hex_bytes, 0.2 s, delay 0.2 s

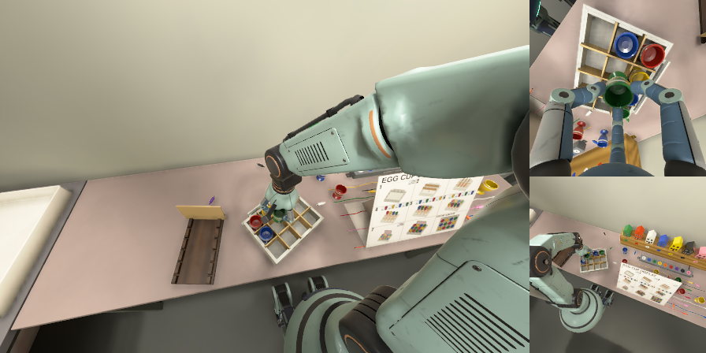R 49 532 255, 1 100 0, -50 0 87, 39, tips 0 -27 146, 25 14 146, -23 13 146. Base. Camera 685, 0 80 60, 100 0 0

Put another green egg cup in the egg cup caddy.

8037F681B7F67FA7E4D3D800800800800800800800800800800800800
